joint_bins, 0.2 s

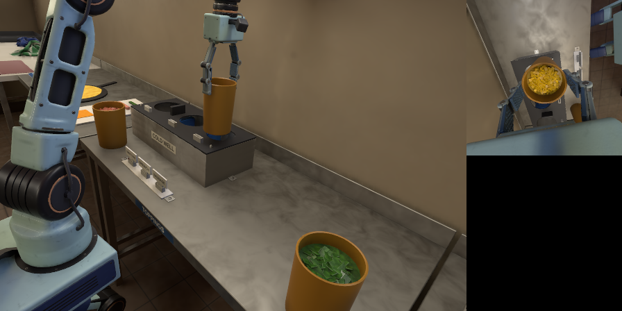R joints -20 19 -31 68 10 96 86, 515 -16 291, -1 0 -100, -100 9 1, 91. Torso joints 227. Base. Camera -127 -538 509, 72 51 -47, 61 -79 8

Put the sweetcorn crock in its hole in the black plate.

132 151 129 100 138 135 144 147 128 128 128 128
